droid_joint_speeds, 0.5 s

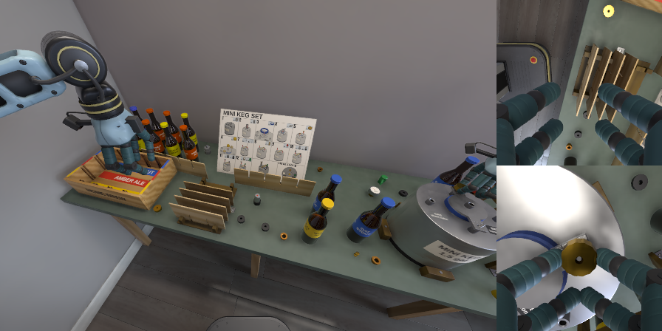R joints 104 69 -111 41 -81 89 -163, 445 -655 952, 0 0 -100, 69 -72 0, 23, tips 18 -19 131, 19 20 131, -19 7 127, -19 -6 127. L joints 122 60 -104 107 -71 99 46, 438 262 1072, 0 0 -100, 100 0 0, 30, tips 18 23 131, 19 -23 131, -19 -23 131, -19 23 131. Torso joints 666. Base. Head 0 45. Camera 134 -1 1369, 71 0 -71, 0 -100 0

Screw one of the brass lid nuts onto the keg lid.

[0.02, 0.04, 0.01, 0.08, -0.02, 0.00, 0.34, 0.93, 0.000, 0.000, 0.000, 0.000, 0.000, 0.000, 0.000, 0.000, 0.000, 0.000, 0.000, 0.000, 0.00, 0.00, 0.00, 0.00, 0.00, 0.00, 0.00, 0.72, 0.000, 0.000, 0.000, 0.000, 0.000, 0.000, 0.000, 0.000, 0.000, 0.000, 0.000, 0.000, 0.000, 0.000, 0.000, 0.000, 0.00, 0.00]
